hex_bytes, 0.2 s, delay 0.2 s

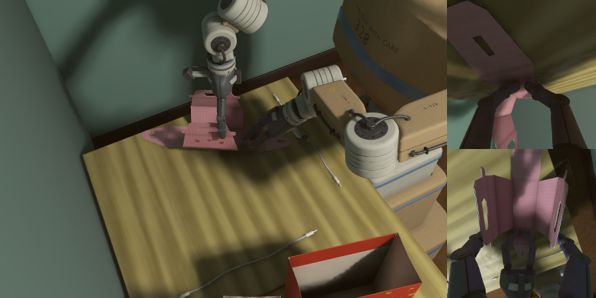R -53 843 751, -1 100 0, 12 0 99, 114, tips 0 -65 146, 0 65 146. L -5 944 744, -71 70 9, -26 -14 -95, 7, tips 0 13 146, 0 -10 145. Base. Camera 960, -6 80 60, 100 7 0

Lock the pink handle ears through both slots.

7F98048048008008001928008008008008008007FD7FB801800800800D358008008008007F2801800800800
